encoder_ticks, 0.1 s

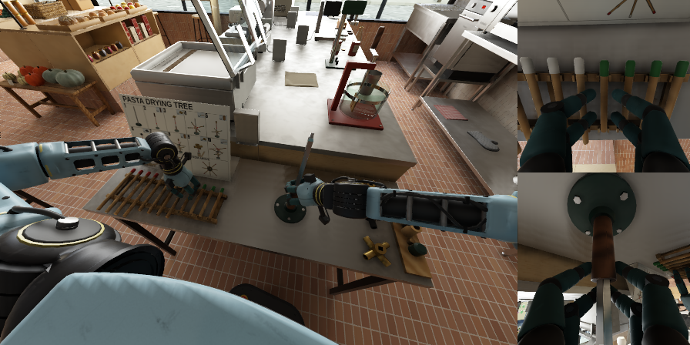R joints 97 31 -117 118 41 -35 -26, 456 43 900, 42 55 -72, -79 62 1, 24, tips 18 -20 130, 19 20 131, -19 6 130, -19 -5 130. L joints 40 94 -64 120 -100 68 -53, 345 403 831, 0 0 -100, 14 -99 0, 20, tips 19 18 131, 19 -18 131, -19 -18 131, -19 18 131. Torso joints 678. Base. Camera 123 30 1373, 58 23 -78, 37 -93 0
3151,2401,715,3391,2519,1644,1752,24,18,-20,130,19,20,131,-19,6,130,-19,-5,130,2503,3120,1322,3415,913,2820,1444,20,19,18,131,19,-18,131,-19,-18,131,-19,18,131,678,0,0,2048

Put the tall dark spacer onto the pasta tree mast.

3149,2401,714,3389,2518,1644,1752,25,18,-22,130,19,22,131,-19,9,130,-19,-7,130,2504,3120,1323,3415,914,2821,1444,20,19,18,132,19,-18,131,-19,-18,131,-19,18,131,678,0,0,2048
